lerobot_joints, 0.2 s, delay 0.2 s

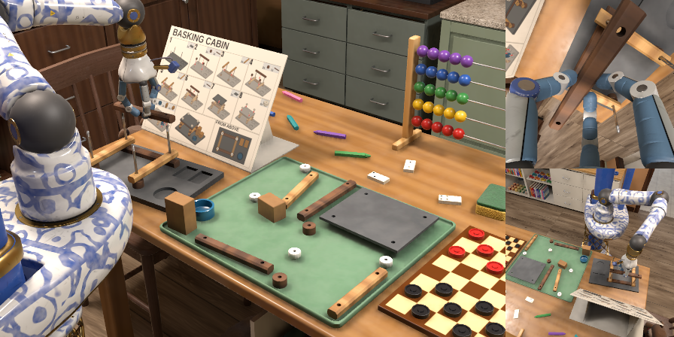R joints -64 69 -83 104 72 77 154, 517 104 153, 4 0 -100, -98 20 -4, 23, tips 0 -25 146, 14 9 145, -14 9 146. Torso joints 532. Base. Camera -786 -801 840, 79 37 -48, 41 -91 -4
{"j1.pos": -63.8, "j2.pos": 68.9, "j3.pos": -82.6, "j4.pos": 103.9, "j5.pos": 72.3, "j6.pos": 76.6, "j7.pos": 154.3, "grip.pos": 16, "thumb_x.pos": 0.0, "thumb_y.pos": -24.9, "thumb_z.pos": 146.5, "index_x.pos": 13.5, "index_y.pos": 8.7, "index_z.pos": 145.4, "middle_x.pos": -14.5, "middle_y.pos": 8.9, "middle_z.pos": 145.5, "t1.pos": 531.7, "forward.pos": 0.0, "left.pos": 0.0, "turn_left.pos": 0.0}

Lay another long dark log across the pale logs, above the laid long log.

{"j1.pos": -62.4, "j2.pos": 68.7, "j3.pos": -81.2, "j4.pos": 103.5, "j5.pos": 72.8, "j6.pos": 77.1, "j7.pos": 153.2, "grip.pos": 5, "thumb_x.pos": 0.0, "thumb_y.pos": -17.7, "thumb_z.pos": 143.9, "index_x.pos": 13.4, "index_y.pos": 3.3, "index_z.pos": 144.3, "middle_x.pos": -14.8, "middle_y.pos": 5.2, "middle_z.pos": 144.7, "t1.pos": 531.7, "forward.pos": 0.0, "left.pos": 0.1, "turn_left.pos": 0.0}
